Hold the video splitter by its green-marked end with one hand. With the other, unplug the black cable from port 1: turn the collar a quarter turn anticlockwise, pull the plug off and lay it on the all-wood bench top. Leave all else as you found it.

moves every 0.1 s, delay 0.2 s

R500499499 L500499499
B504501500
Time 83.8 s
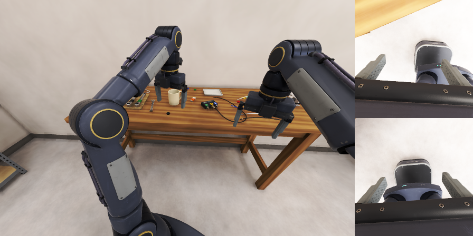C537 R563572327500600500587500451110e564541253 L490566362500600500587500451110e455540300

B514503500
B527505500
R501501501 B541507500
B551509500
B560511500
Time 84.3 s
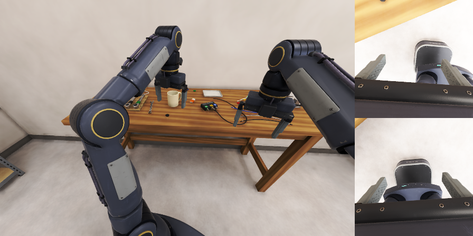C537 R563572327500600500587500451110e564541252 L490565363500600500587500451110e455540299

B563512500
B564513500
B561512500
B557511500
B546509500
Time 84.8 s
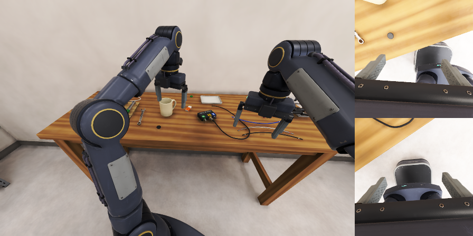C537 R563572327500600500587500451110e563541250 L490565362500600500587500451110e454540298

B536507500
B523504500
hold
hold
hold
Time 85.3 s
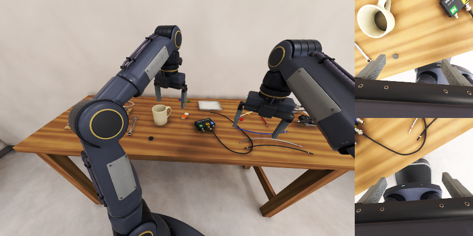C537 R563572326500600500587500451110e564541252 L490566362500600500587500451110e454540299

hold
hold
hold
hold
R499501504504499505460 L505501501500503500474
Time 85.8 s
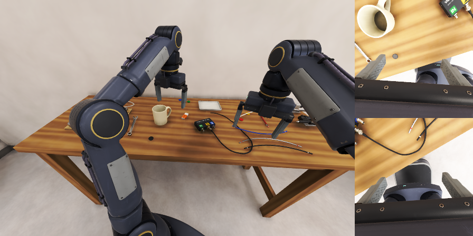C537 R563572326500600500587500451110e564541253 L490566362500600500587500451110e455540301

R498503510509497509460 L511504503500507500500
R498504515511496512460 L516506504500509500500
R497504517512496513500 L518507505500509500500
R497505520512496513500 L521509506500509500500
R497506521513496514460 L523511507500510500500
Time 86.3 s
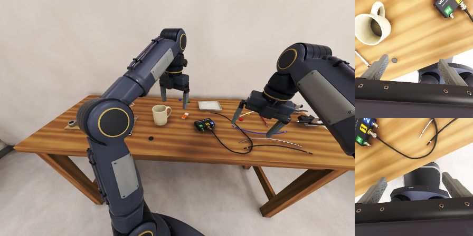C537 R562574332485598513588519456100e569541251 L495568364500600500581500441085e458541303

R496507522513496514460 L524513507501510500500
R495508523513496514460 L525514508501510500500
R493509524513496514471 L526516508500510500500
R494510524513496514500 L525518509500510499500
R493510523513496514500 L523520508500510499500
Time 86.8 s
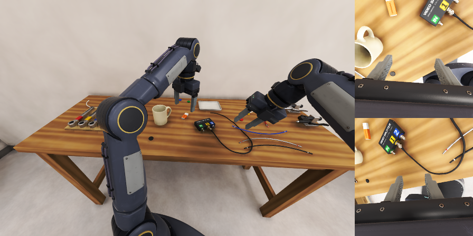C537 R560578343463588530583546469035e574542249 L507574368500600500571500429084e464542307

R492510523513496515500 L522522507501511500500
R490510522513495515500 L520523506501511500500
R490510520513495514500 L517524505500510500500
R489510517513496514500 L514525504500510500500
R489509514512497513500 L511524503500509500500
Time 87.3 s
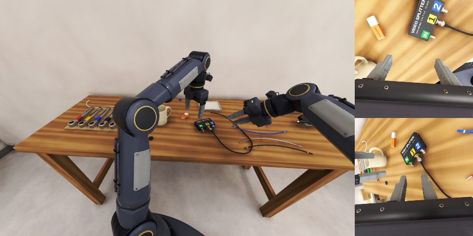C537 R556583355440567543570571488028e581545251 L518585372500600500556500417084e470545312

R488508511512496513500 L507523501500509499500
R489508510512496513500 L504521501500509499500
R490506507512496513500 L502517500501509500500
R492505504510497511500 L501514500501508500500
R495502502507498507500 L500508499500505500500
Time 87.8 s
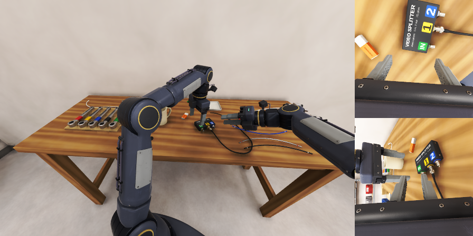C537 R550588362424541550552585509028e589551255 L522597374500600500542500409084e471546314

hold
hold
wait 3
R499499498
hold
hold
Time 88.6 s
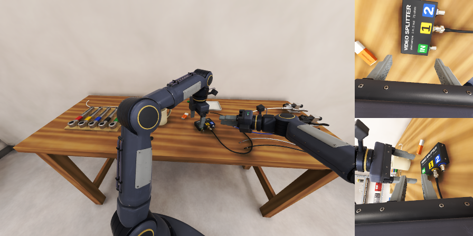C537 R549589363420530551544588517028e593554256 L523601374500600500536500407084e471546315

R500499499
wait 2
L500505499
L500511498500501500500
L500516498
L500518499501501500490
L500518499
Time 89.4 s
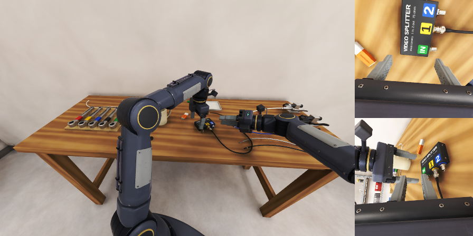C537 R549589363420530551544588517028e593554256 L523603374500600500536500407084e471546315

L500514499
L500508499
hold
L499500499
L499499499500500500460
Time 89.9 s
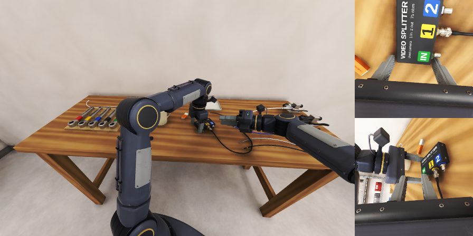C537 R549589363420530551544588517028e593554256 L523611373500600501535501406074e470546315

L499499499500500500460
L500499499500500500460
L500499499500500499490
L500498499500500500490
L500493499500500500490
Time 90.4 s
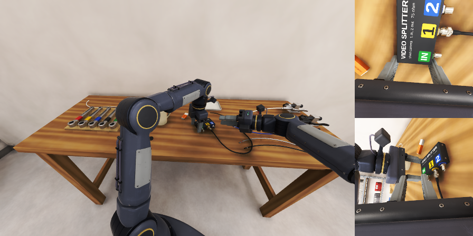C537 R549589363420530551544588517028e593554256 L523611373500600500535501406059e470546315

L500486499
L500479499
L500474499
L500472499
L500474499
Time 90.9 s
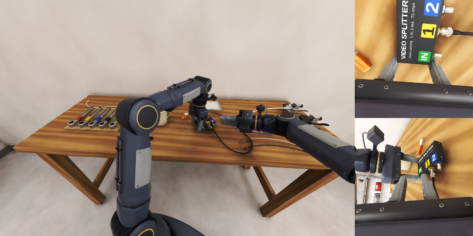C537 R549589363420530551544588517028e593554256 L523606373500600500535500406059e470546315

L500477499
R500499499 L500482499
L500489499
hold
hold
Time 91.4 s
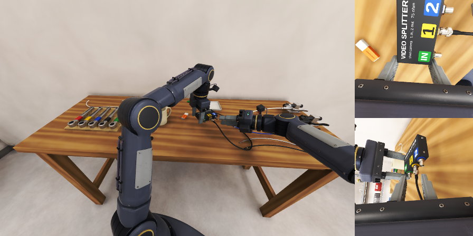C537 R549589363420530551544588517028e593554256 L523595373500600500535500406059e472546314

hold
R495501501
R490502504
R485504507
R484504508500501500495
R485505507 L500499499500500499500
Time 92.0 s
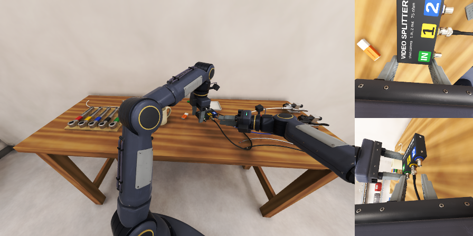C537 R546589364420530551544588517028e592554258 L523594373500600500535500406059e472546315

R489503506
R493502503
hold
hold
R500499499500500500477
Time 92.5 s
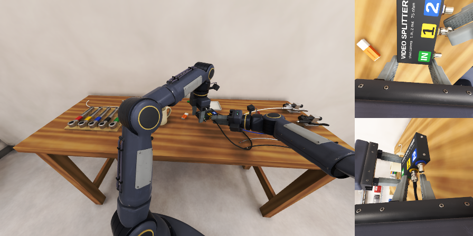C537 R541592368420530552544588517023e591555261 L523594373500600500535500406059e472546314

hold
hold
hold
R500499499501500499500
R500499499503500493500
R500499499506500486500
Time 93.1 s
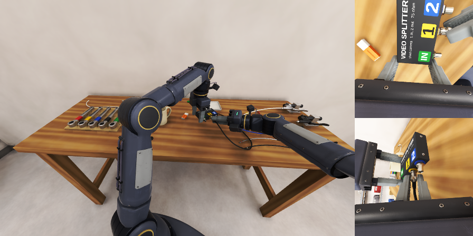C537 R541592368420531552545588517013e591555261 L523594373501600500535500406059e472546314

R500499499507500482500
R500499499508500481500 L499499500
R500499500507500481500
R500499500507500481500
R500499499508500481500
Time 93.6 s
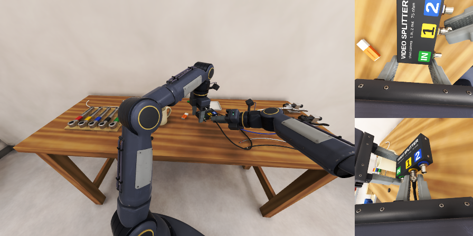C537 R541592368430545556566571525013e586551258 L523594373501600500535500406059e472546315

R500499499508500481500
R500499499508500481500
R500499499507500482500
R501499499507500481500
R501499499507500481500
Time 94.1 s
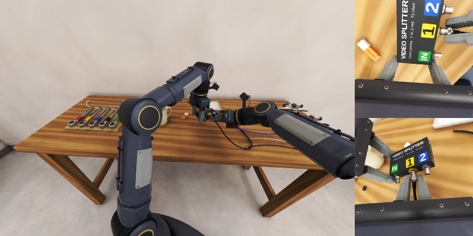C537 R541592368449559563585541532013e579546254 L523594373501600500535500406059e472546315

R500499499508500482500
R500499499508500481500
R501499499508500481500
R501498499507500481500
R501498499507500481500
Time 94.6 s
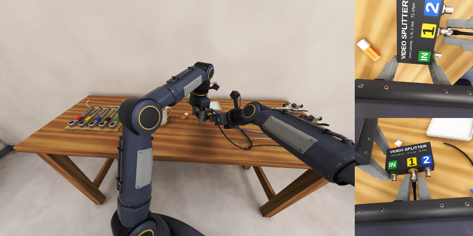C537 R541592368470564571594506535013e571542250 L523594373500600500535500406059e472546315

R500499499507500481500
R500499499508500481500
R500499499507500481500
R501499499507500481500
R501499498507500482500
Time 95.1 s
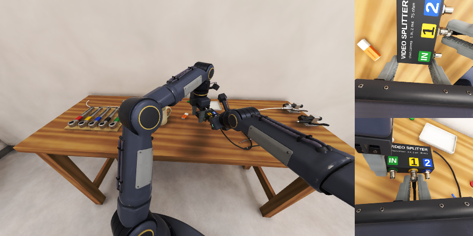C537 R541592368491561579589470533013e561539247 L523594374500600500535500406059e472546315

R501499497505500489500
L499499501500499500500
R502499496500500499500 L499499502500498500500
R502499495 L498499503501497500500
R502499493
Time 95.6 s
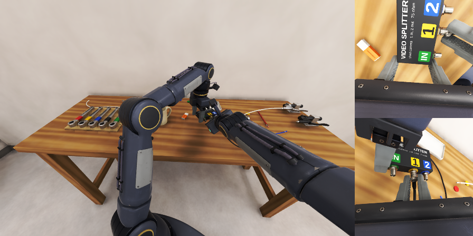C537 R542592368503555583581450530013e551537244 L523594374501600499535499406059e472547315

R502499492
R503500491
R501499493
R501499495
hold
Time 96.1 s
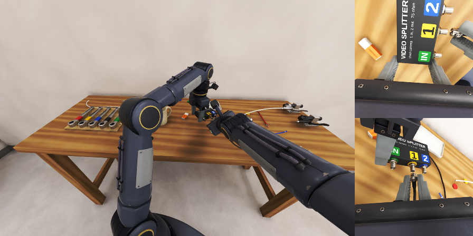C537 R543592366503555583581450530013e551537242 L522594374500600500537500407059e472547315

hold
hold
R504503494495501504500 L501505498
R509508489491501509500 L501511497500501500500
R514514488488501511500 L501517497
R516520490488501512500 L501521497
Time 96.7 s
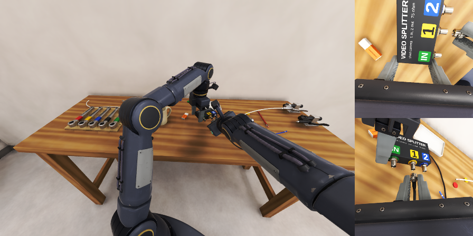C537 R544592364503557582582452531013e553537241 L523594374500600500537500407059e472547315

R514525493487501512500 L500523498
R511527494487502512500 L500522498500501499500
R505525495488501511500 L500519498
R501521496489501510500 L500515498500501500500
R500513498493501507500 L500510499
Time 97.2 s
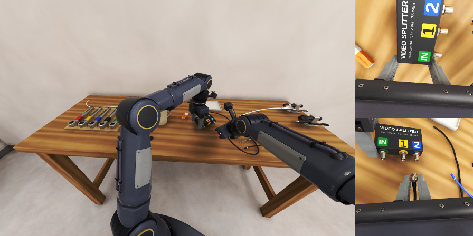C537 R550603360491573568590477537013e565539245 L523605374500600500536500407059e470546315

R500507499 L500505499
L500502499
hold
hold
R500500499500500500512 L500500499500500500519
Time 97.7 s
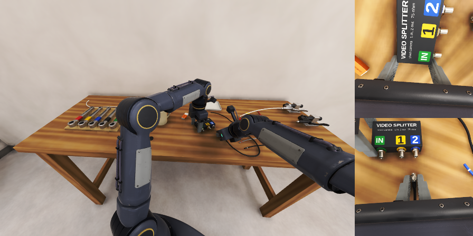C537 R551610359484578560592490537013e568541249 L523611373500600500535500406059e470547315

hold
hold
hold
hold
hold
hold
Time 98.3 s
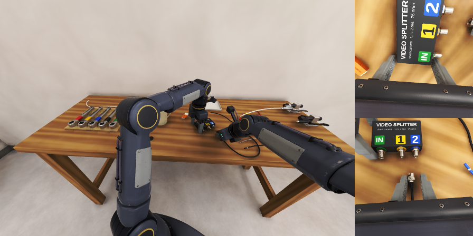C537 R551610359484579560592490537025e568541249 L523611373500600500535500406078e470547315

hold
R500494498e496498498 L500494499
R500486496 L500485499
R500476494 L500476499
R502470493 L500469499
R502466492 L500465499
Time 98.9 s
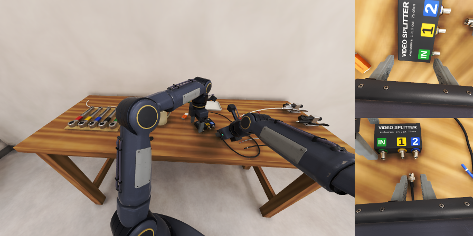C537 R551607358484578560592490537025e567540248 L523607373500600500535500406078e470546315

R502464491 L500463499
R502468491 L500468499
R501473493 L500473499
R501481495 L500480499
R500490497 L500490499
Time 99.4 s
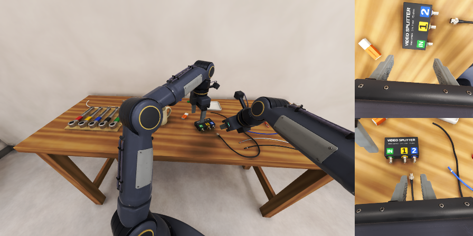C537 R552589355484578560592490537025e567538241 L523590373500600500535500406078e473547315

hold
hold
hold
hold
hold
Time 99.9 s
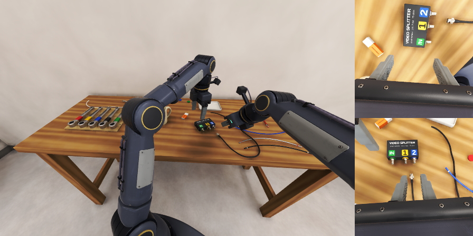C537 R552587354484578560592490537025e567538241 L523587373500600500535500406078e474547315

hold
hold
hold
hold
hold
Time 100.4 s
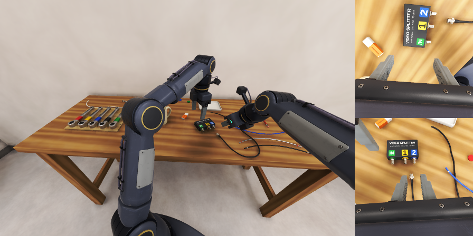C537 R552587354484578560592490537025e567538241 L523587373500600500535500406078e474547315

done
